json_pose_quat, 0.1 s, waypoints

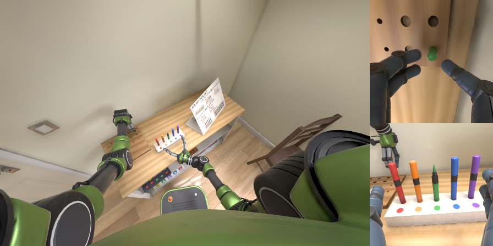R 457 10 132, 89 46 0, 46 -89 0, 126, tips 0 -75 146, 12 74 147, -12 74 147. L 677 337 73, -7 -3 -100, 92 38 -8, 27, tips 0 22 145, 12 -22 147, -12 -22 146. Base. Camera 103 -10 939, 53 -8 -84, -15 -99 0
{"right": {"position": [0.457, 0.010, 0.132], "rotation": [0.166, -0.687, -0.169, -0.687], "gripper": 0.126, "thumb": [0.000, -0.075, 0.146], "index": [0.012, 0.074, 0.147], "middle": [-0.012, 0.074, 0.147]}, "left": {"position": [0.677, 0.337, 0.073], "rotation": [0.022, -0.558, -0.829, 0.034], "gripper": 0.027, "thumb": [0.000, 0.022, 0.145], "index": [0.012, -0.022, 0.147], "middle": [-0.012, -0.022, 0.146]}, "base": [0.000, 0.000, 0.000]}

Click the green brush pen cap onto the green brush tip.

{"right": {"position": [0.458, 0.011, 0.131], "index": [0.012, 0.074, 0.146], "middle": [-0.012, 0.074, 0.146]}, "left": {"position": [0.678, 0.336, 0.050], "rotation": [0.022, -0.558, -0.829, 0.033], "gripper": 0.026, "middle": [-0.012, -0.022, 0.147]}, "base": [0.000, 0.000, -0.001]}
